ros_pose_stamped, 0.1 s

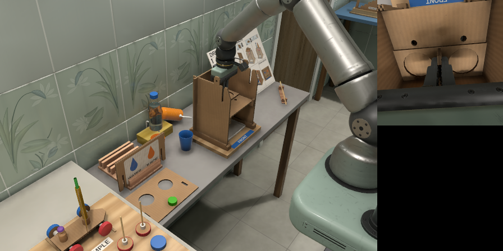R 603 -169 191, 0 0 -100, -1 100 0, 5. Base. Camera -73 820 881, 53 -62 -58, -76 -65 0
pose: {position: {x: 0.6031, y: -0.1691, z: 0.1910}, orientation: {x: 0.005, y: -1.000, z: -0.002, w: 0.002}}
gripper: {position: 0.0049}
base: {forward: 0.0000, left: 0.0000, turn_left: 0.000}

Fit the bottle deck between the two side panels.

pose: {position: {x: 0.6033, y: -0.1692, z: 0.1901}, orientation: {x: 0.009, y: -1.000, z: -0.002, w: 0.002}}
gripper: {position: 0.0239}
base: {forward: 0.0000, left: 0.0002, turn_left: 0.000}
